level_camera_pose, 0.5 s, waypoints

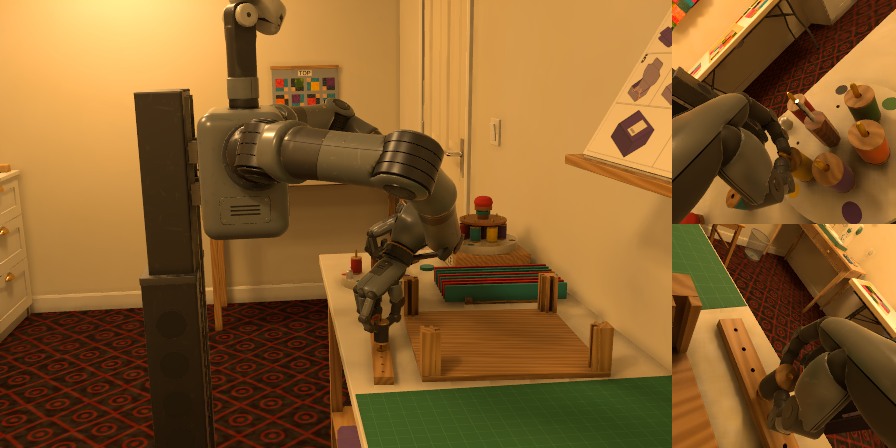R 73 500 1287, -2 100 -2, -81 -3 -59, 13, tips 17 25 108, 26 65 109, 6 45 64, -13 42 57. L 108 491 1737, -4 100 0, 100 4 -6, 0, tips 16 -36 107, 24 -52 109, 6 -45 64, -14 -43 56. Base. Camera 560, 0 22 98, 100 2 0
R518625572498600498419497441013t500500500i500500500m500500500r500500500 L527623684496600500600504494000t500500500i500500500m500500500r500500500 B500500500

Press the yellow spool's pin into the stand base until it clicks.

R518629572498600499420498441000t501505498i500492497r500501500 Lt502493497i499505497
